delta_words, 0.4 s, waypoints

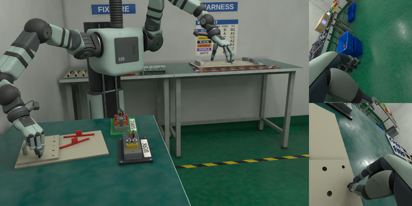R -373 382 813, 6 100 -3, 79 -7 -61, 0, tips 12 32 105, 14 48 105, 6 37 57, -8 35 51. L 310 180 1356, 0 100 0, -66 0 75, 81, tips 13 10 103, 18 -89 104, 3 -89 105, -11 -90 102. Base. Camera 416, -1 27 96, 100 3 0

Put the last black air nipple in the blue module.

R right 10 up 15 tipnear 1 tipright 1 open 1t501502499i500499499m500500502r500500501 L right 0 tipaway 0 B500500500
